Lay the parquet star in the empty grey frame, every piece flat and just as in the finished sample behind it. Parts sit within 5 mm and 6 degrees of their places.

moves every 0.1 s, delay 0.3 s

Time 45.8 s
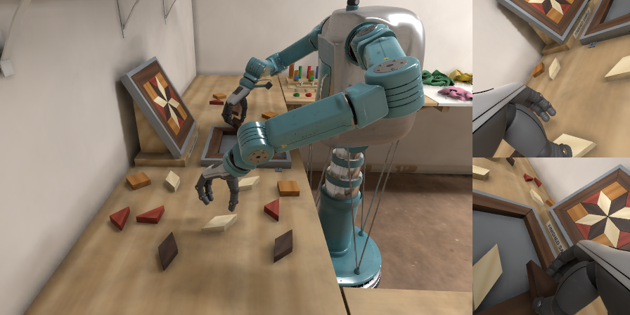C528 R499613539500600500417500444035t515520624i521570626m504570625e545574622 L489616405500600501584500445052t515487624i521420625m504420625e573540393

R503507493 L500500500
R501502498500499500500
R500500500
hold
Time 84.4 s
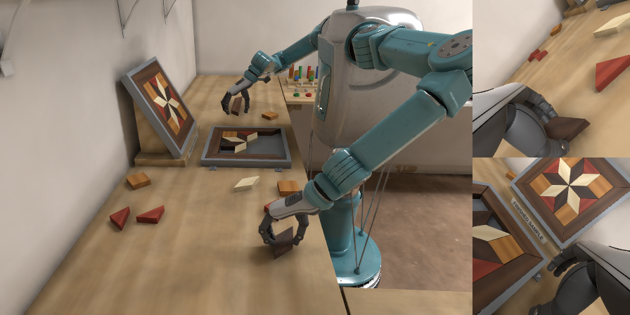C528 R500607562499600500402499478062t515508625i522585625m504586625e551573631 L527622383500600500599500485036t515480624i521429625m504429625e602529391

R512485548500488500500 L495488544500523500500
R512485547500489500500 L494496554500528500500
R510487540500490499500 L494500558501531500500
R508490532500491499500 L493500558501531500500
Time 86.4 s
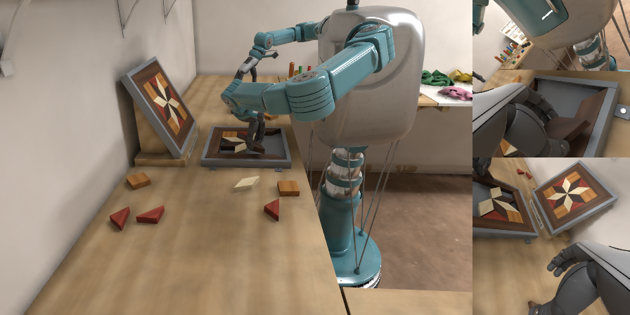C528 R510595600500600500417501445062t515508625i522585625m504586625e585541660 L515613491500600500446500416036t515480624i521430625m504429625e540549413

L500507508500506500500
L500502502500502501500
hold
hold
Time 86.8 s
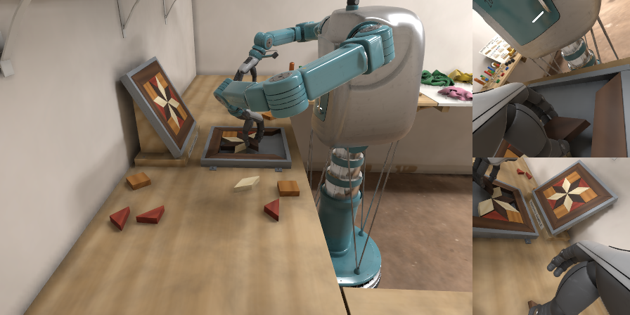C528 R510595600500600500417500445062t515508625i522585625m504586625e585541660 L514617502500600500427501432036t515480624i521430625m504429625e529553428

L500502500500500499500
L500504500500500498500
L500505500
L500507500
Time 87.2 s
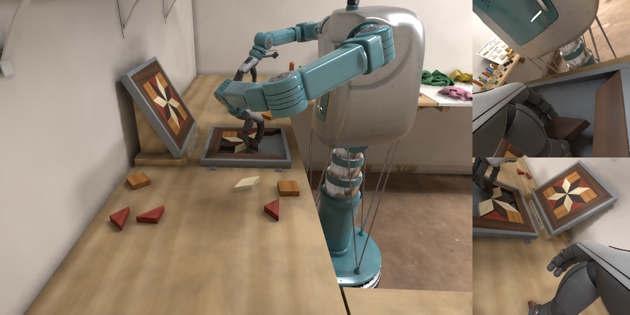C528 R510595600500600500417500445062t515508625i522585625m504586625e585541660 L514617502500600500427500432036t515480624i521430625m504429625e529553429

L500510500
L500512500
L499510500
L499506501
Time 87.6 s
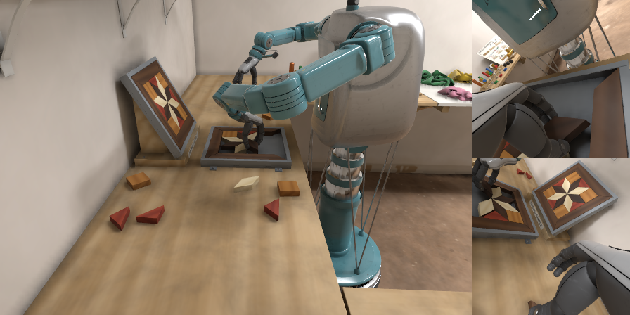C528 R510595600500600500417500445062t515508625i522585625m504586625e585541660 L514620502501600500427501432036t515480624i521430625m504429625e529554430

hold
hold
hold
Lt500493499i500504499m500502500
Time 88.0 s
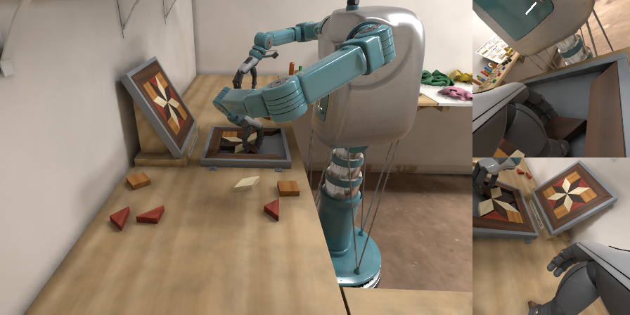C528 R510595600500600500417500445062t515508625i522585625m504586625e585541660 L514623502501600500427501432036t515480624i521430625m504429625e529557431

Lt501500500i500501500m500501500
Lt500501500i500499500m500499500
Lt500502500i500498500m500498500
Lt500502500i500498500m500497500
Lt500502500i500497500m500497500
Li500496500
Lt500500499i500497500m500498500
L500497500t500499500
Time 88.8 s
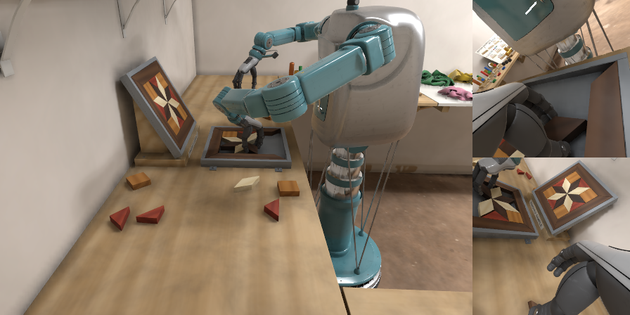C528 R510595600500600500417500445062t515508625i522585625m504586625e585541660 L514623502501600500427501432041t515483624i521427626m504426625e529557431

L500491500
L500484500t500504501i500496500m500496500
L500478500t500504500
L500478500e497486497
L500485500500500501500e498489498
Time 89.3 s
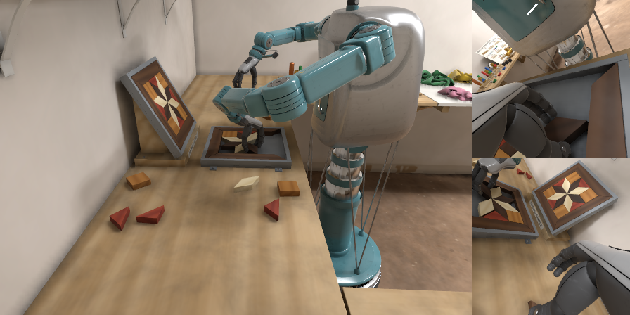C528 R510595600500600500417500445062t515508625i522585625m504586625e585541660 L514622502501600500427501432044t515483624i521424626m504424625e529556431

L500493500
L500498500500500501500
hold
hold
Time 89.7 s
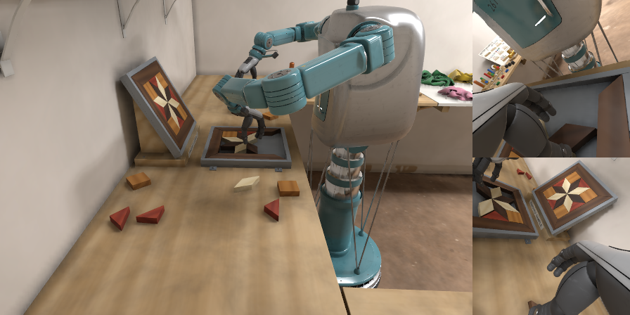C528 R510595600500600500417500445062t515508625i522585625m504586625e585541660 L514614502501600500427501432052t515487624i521420626m504420625e528551429

B499499501
B499497508
B498492520
B497485534
